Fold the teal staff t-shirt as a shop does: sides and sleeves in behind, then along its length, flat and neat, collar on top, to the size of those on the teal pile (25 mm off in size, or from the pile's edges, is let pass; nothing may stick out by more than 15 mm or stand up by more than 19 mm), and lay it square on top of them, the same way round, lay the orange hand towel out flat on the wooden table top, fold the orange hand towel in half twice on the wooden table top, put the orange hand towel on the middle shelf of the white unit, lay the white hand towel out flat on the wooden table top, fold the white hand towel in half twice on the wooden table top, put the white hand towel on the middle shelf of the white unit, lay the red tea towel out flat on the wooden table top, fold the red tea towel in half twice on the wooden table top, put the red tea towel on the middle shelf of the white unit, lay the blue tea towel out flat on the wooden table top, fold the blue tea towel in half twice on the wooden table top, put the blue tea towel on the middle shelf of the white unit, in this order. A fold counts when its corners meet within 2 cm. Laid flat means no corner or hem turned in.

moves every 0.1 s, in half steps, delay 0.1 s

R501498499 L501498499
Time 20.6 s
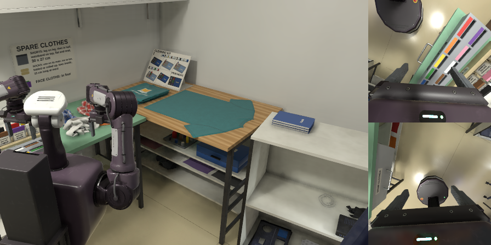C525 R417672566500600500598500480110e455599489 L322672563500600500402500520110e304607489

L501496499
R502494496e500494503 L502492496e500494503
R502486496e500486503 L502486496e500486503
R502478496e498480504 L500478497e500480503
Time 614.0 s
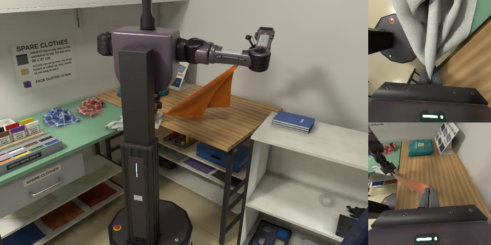C525 R586617697448564557570494571003e590583589 L463711695500600500505500600009e408594713

hold
R500496497
R503494497
R504492499
R504492499
R506490498
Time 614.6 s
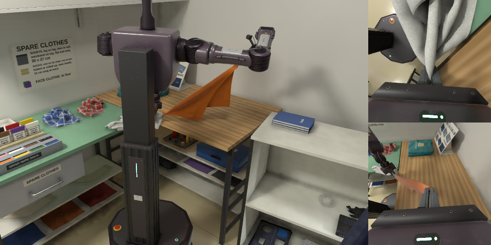C525 R587616697448564557570494571003e591582590 L463711695500600500505500600009e408594713

R507490499
R507490499
R507490499
R509490498
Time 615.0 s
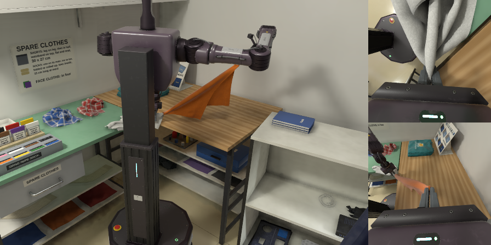C525 R589615697448564556570494571003e591582591 L463711695500600500505500600009e408594713

R506490498
R506490498
R507490499
R506490498
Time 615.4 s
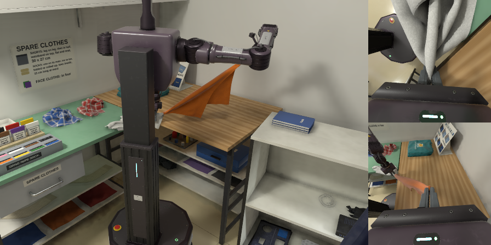C525 R591613697448564556570494571003e591581592 L463711695500600500505500600009e408594713

R504492499
hold
hold
hold
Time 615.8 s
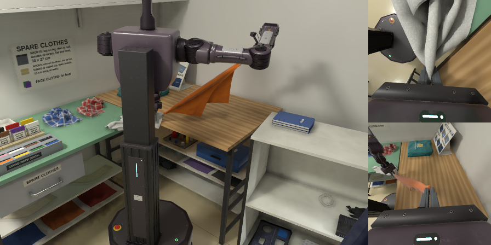C525 R591613698448564556570494571003e591581593 L463711695500600500505500600009e408594713

hold
hold
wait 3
L496502498500502500500
hold
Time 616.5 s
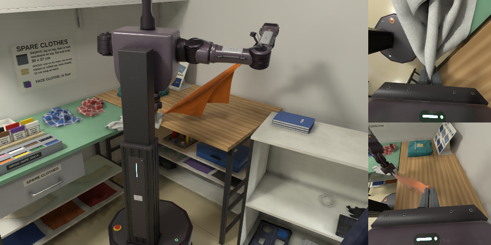C525 R591613698448564556570494571003e591581593 L463711695500600500505500600009e408594713

hold
hold
hold
R500494497
R503492497
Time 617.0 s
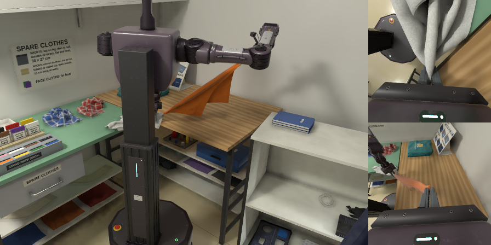C525 R592612698448564556570494571003e591581593 L463711695500600500505500600009e408594713

R506490498
R509490498 L496500498
R509490498
R507488499
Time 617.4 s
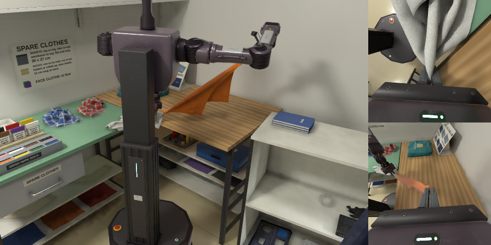C525 R593611697448564556570494571003e592581594 L463711695500600500505500600009e408594713

R507488499
R510488499
R510488499
R509488498
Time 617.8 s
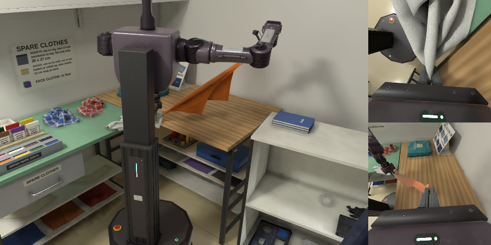C525 R595610698448564556570494571003e592580596 L464710695500600500505500600009e408594713

R509488498
R510486499
R510488499
R506490498
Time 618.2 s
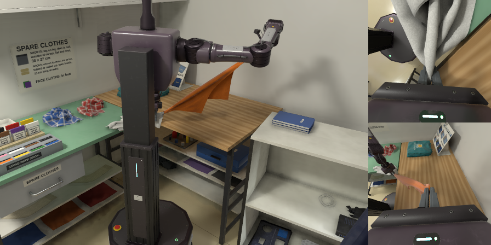C525 R597609698448564556570494571003e593579597 L464710695501600500505500600009e408594713

R503492497
R503492497
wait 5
L486504496
L480504496
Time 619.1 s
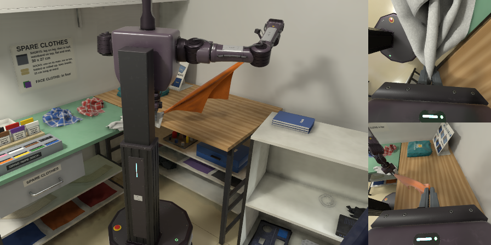C525 R597608698448564556570495571003e593579598 L464710695501600500505500600009e407594713

L473502497
L468504497e473508497
L463504498e469510495
L465506496e469510495
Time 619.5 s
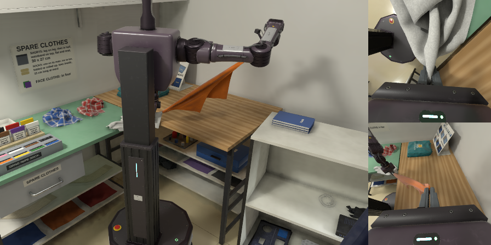C525 R597609698448564556570495572003e593579598 L460710695501600500505500600009e402595713

L469506498
L470506497
hold
hold
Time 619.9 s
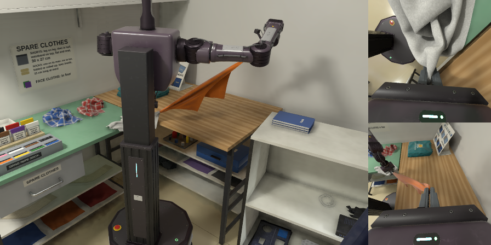C525 R596609698447564555569495572003e593579598 L457710695501600500505500600009e399595712

hold
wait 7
L476508497
L470510497
L462510496e472510493
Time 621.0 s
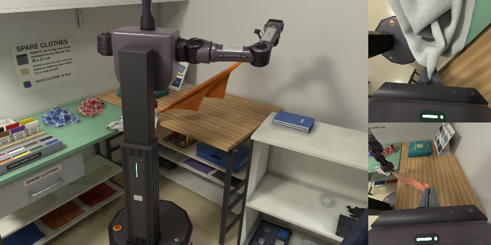C525 R597609698447564555569495572003e593579598 L456710695501600500505500600009e397595712

L455512497e460518488
L456512496e467514490
L461512495
hold
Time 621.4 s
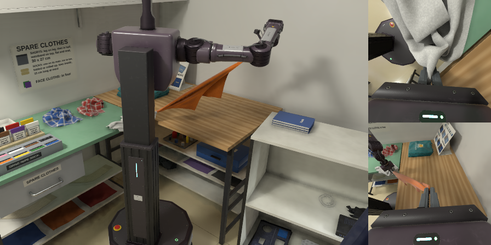C525 R596609698447564555569496572004e593579598 L452710695502600500505500600009e391596710

hold
hold
hold
hold
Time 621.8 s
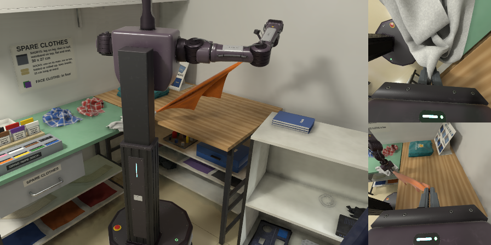C525 R596609698446564555569496572004e593579598 L451710695502600500505500600009e391596710

hold
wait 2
L462516496
L448518495e464512487
L442518495e453518480
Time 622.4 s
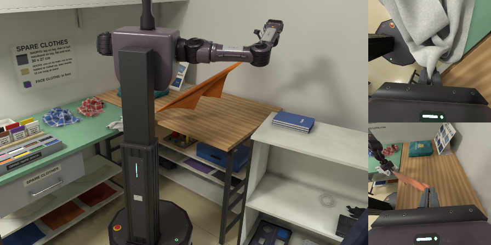C525 R596610698446565554569496572003e593579598 L448711695502600501505499600009e387597709

L441518494
L452518494
hold
hold
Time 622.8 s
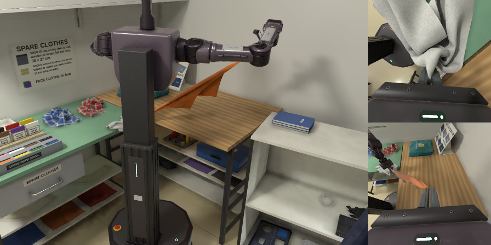C525 R595610698446565554568496573004e593579598 L444711695503600501505499600009e382598707

hold
hold
hold
hold
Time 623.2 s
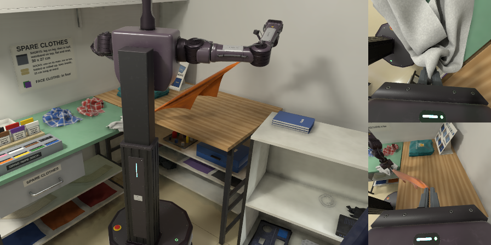C525 R595610698446565554568496573004e593579598 L444711695503600501505499600009e382598707

hold
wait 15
Re500496500
hold
Re500500500
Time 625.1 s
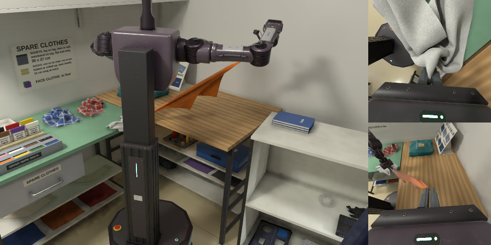C525 R595610698446565554568496573004e593579598 L444711695503600501505499600009e383597707

Re501502501
Re500498503
Re500498500
Re500498500
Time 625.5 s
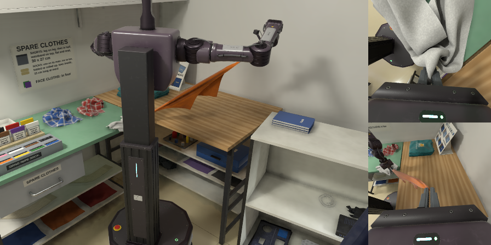C525 R595610698446565554568496573004e593579598 L444711695503600501505499600009e382597707

Re500500500
Re499500501
Re500500500
Re500500500
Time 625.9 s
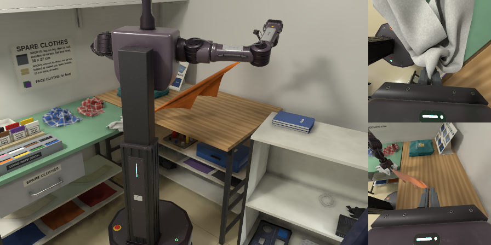C525 R595610698446565554568496573004e593579598 L444711695503600501506499600009e383597707

Re500500500
Re500498500
Re500498500
R520480498e500498503
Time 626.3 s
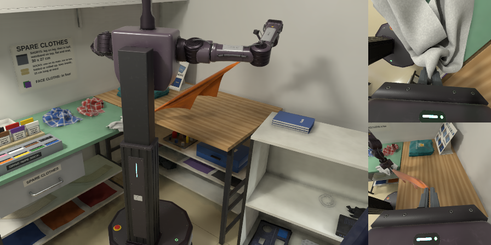C525 R595610698446565554568496573004e593579598 L444711695503600501505499600009e383597707

R523478499e500498506
R517480495e501498510
R507490499e502498509
R508492501e483398475 Le504500502
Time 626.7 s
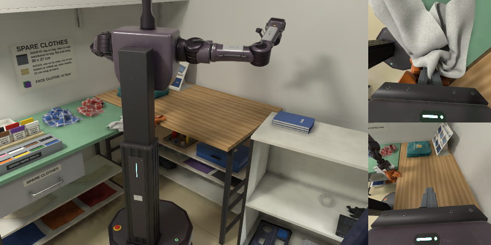C525 R599607698448564557570494571000e593579599 L441713694500600500506500600009e382598707

R510490499e483392475 Le504500502
R510490496e482388476
R510488496e481382482 Le501502499
R508492501
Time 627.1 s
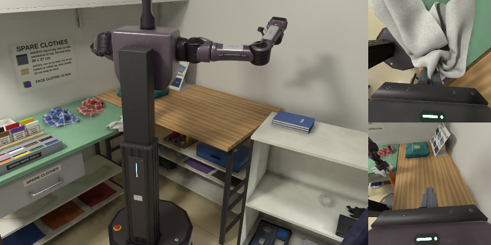C525 R603606696449562560573494568000e592576596 L441713695500600500506500600009e382598707

R505478509
R497460521
R487464530
R478468536
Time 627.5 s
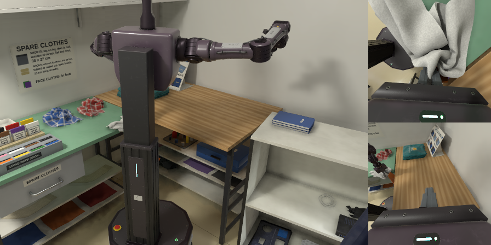C525 R608606693451561562576494565000e590569592 L441713694500600500506500600009e382598707

hold
hold
hold
hold
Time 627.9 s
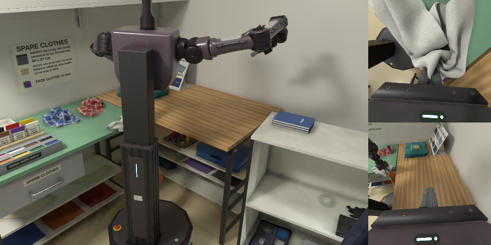C525 R605603698448564556570494571000e590560598 L441713695500600500506500600009e382598707

hold
hold
hold
hold
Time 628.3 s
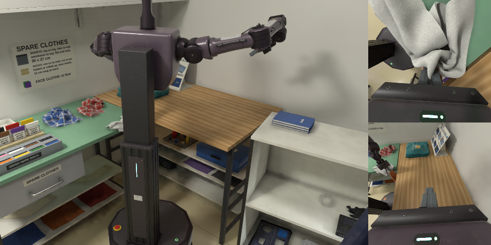C525 R605603698448564557570493571000e590560597 L441713694500600500506500600009e382598707

hold
hold
hold
hold
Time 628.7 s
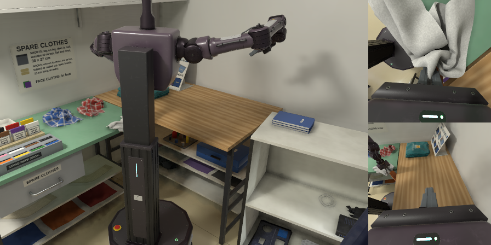C525 R605603698448564557570494571000e590560597 L441713695500600500506500600009e382598707

hold
hold
hold
hold
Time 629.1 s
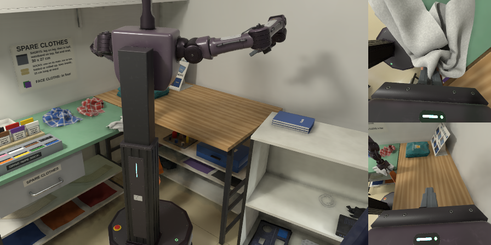C525 R605603698448564557570494571000e590560597 L441713694500600500506500600009e382598707

hold
hold
hold
hold
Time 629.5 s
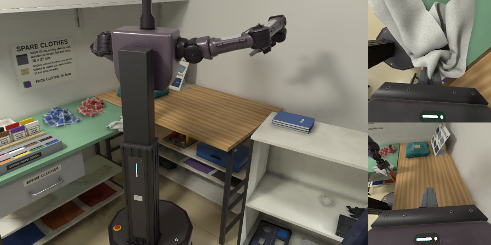C525 R605603698448564557570494571000e590560597 L441713694500600500506500600009e382598707

hold
hold
hold
hold
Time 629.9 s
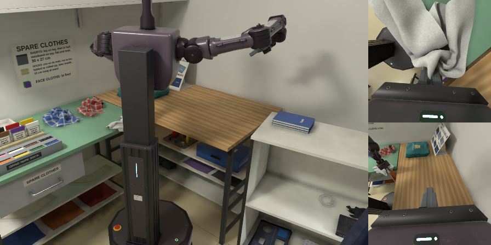C525 R605603698448564557570494571000e590560597 L441713694500600500506500600009e382598707

hold
hold
hold
hold
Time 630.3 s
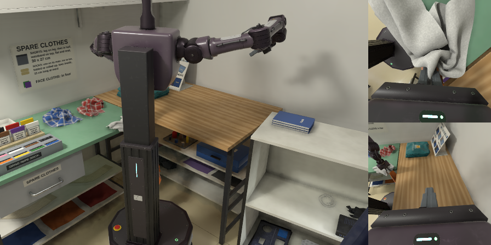C525 R605603698448564557570494571000e590560597 L441713694500600500506500600009e382598707

hold
hold
hold
hold
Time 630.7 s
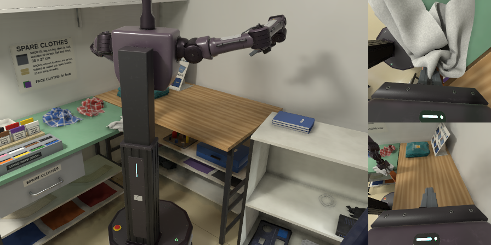C525 R605603698448564557570494571000e590560597 L441713694500600500506500600009e382598707

hold
hold
hold
hold
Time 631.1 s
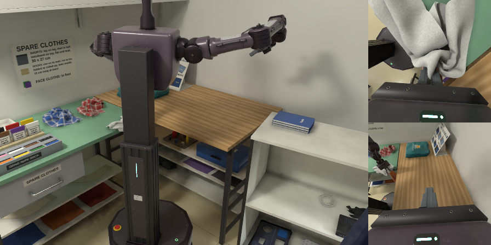C525 R605603698448564557570494571000e590560597 L441713694500600500506500600009e382598707

hold
hold
hold
hold
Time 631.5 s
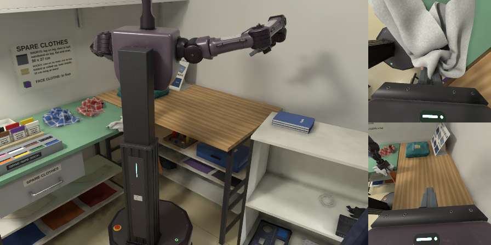C525 R605603698448564557570494571000e590560597 L441713694500600500506500600009e382598707

hold
hold
hold
hold
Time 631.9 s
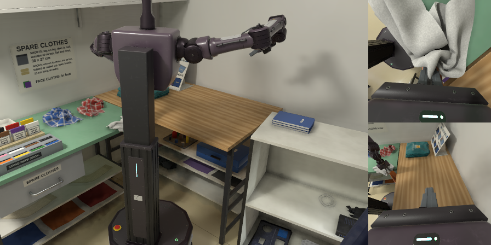C525 R605603698448564557570494571000e590560597 L441713694500600500506500600009e382598707

hold
hold
hold
hold
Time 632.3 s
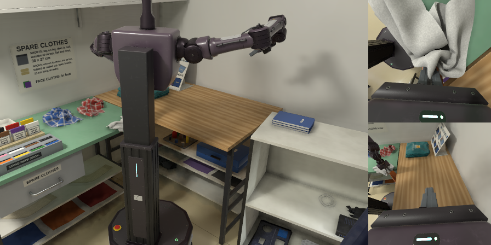C525 R605603698448564557570494571000e590560597 L441713694500600500506500600009e382598707

hold
hold
hold
hold
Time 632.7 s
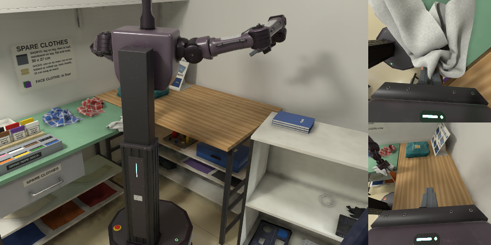C525 R605603698448564557570494571000e590560597 L441713694500600500506500600009e382598707

hold
hold
hold
hold
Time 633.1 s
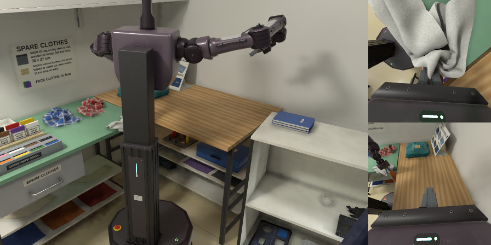C525 R605603698448564557570494571000e590560597 L441713694500600500506500600009e382598707

hold
hold
hold
hold
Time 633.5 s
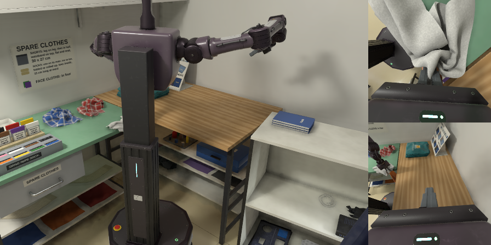C525 R605603698448564557570494571000e590560597 L441713694500600500506500600009e382598707

hold
hold
hold
hold
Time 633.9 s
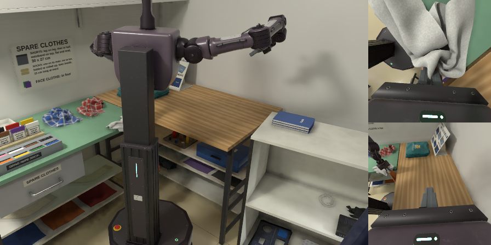C525 R605603698448564557570494571000e590560597 L441713694500600500506500600009e382598707

hold
hold
hold
hold
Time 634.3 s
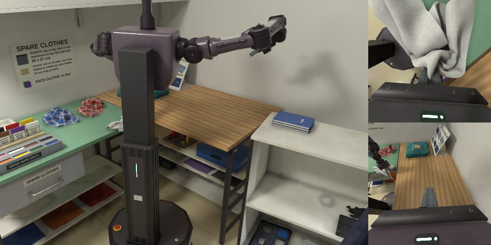C525 R605603698448564557570494571000e590560597 L441713694500600500506500600009e382598707

hold
hold
hold
hold
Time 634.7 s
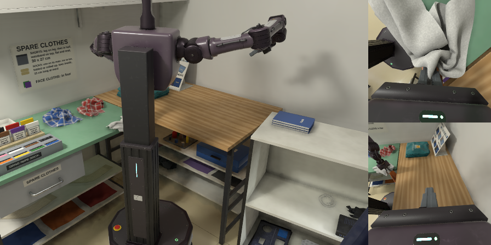C525 R605603698448564557570494571000e590560597 L441713694500600500506500600009e382598707

hold
hold
hold
hold
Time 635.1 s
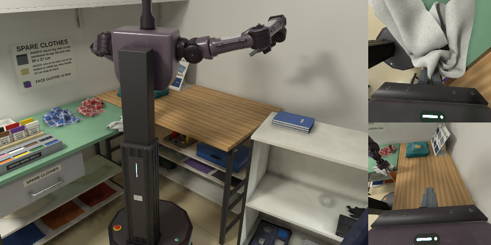C525 R605603698448564557570494571000e590560597 L441713694500600500506500600009e382598707

hold
hold
hold
hold
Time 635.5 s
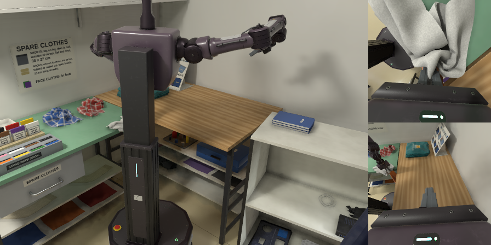C525 R605603698448564557570494571000e590560597 L441713694500600500506500600009e382598707

hold
hold
hold
hold
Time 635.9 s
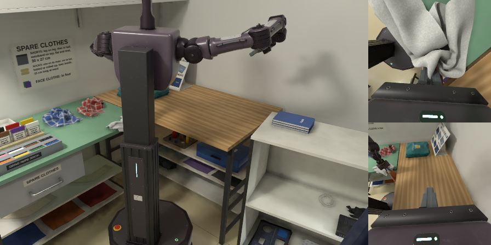C525 R605603698448564557570494571000e590560597 L441713694500600500506500600009e382598707

hold
hold
hold
hold
R477506499500498500514
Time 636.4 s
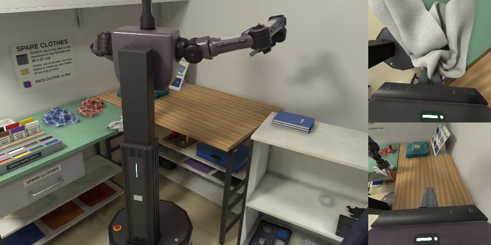C525 R605603698448564557570494571000e590560597 L441713694500600500506500600009e382598707

R457516500501498501509
R443520502501498501500e504544486
R435522505501496501500e497520479
R428526503501496504510e493504474 L496496498
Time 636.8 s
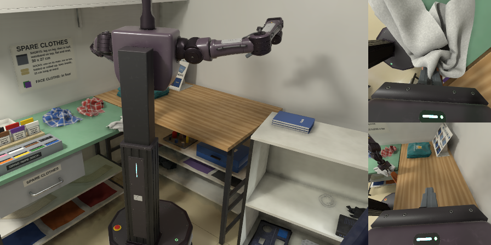C525 R597607699447564556569494572008e591567594 L441713694500600500506500600009e382599707

R419530502501494504500
R413536502501494504510 L497496500
R413540502501494504500 L497496500
R415538501503496503506 L499494499
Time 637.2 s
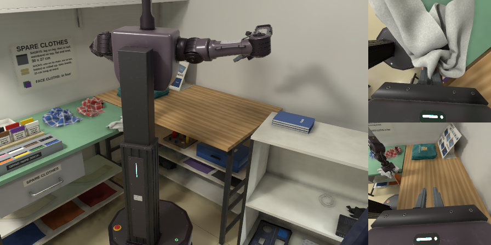C525 R579614700442561554566496575018e589567588 L441712695500600500506500600009e381598707

R416538499503496503500 L499494499
R415538498501494504505 L496494498
R416540499501494504500 L496494498
R418540498501494504505 L497492500
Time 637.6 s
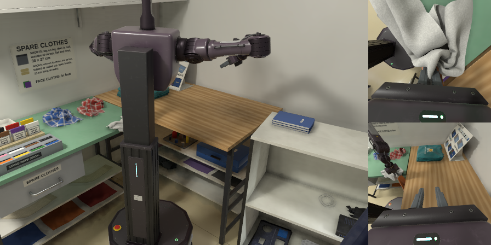C525 R561623701438559552563497578029e589568587 L440711694500600500506500600009e381597707

R418542495501494504500 L497492500
R420542494503494503505 L496490498
R420542494503496503500 L496490498
R420542491501496504505 L496490498
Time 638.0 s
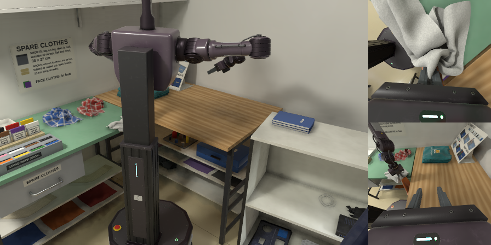C525 R543633700434557550559498580039e590571591 L440710695500600500506500600009e380596707

R420542491501494504500 L496490498
R423544491503494503506 L497490500
R424544490503494503500 L497488500
R423544488501494504505 L496488498
